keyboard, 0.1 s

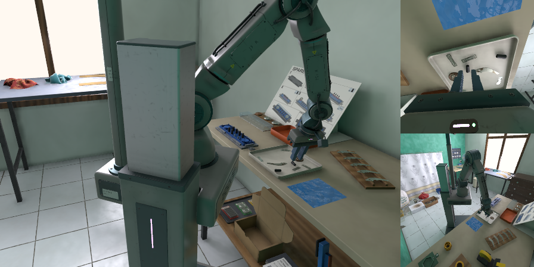R 367 488 924, -8 96 29, -96 0 -27, 19. Base. Camera 533, 1 40 92, 100 -2 0

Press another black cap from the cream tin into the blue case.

-
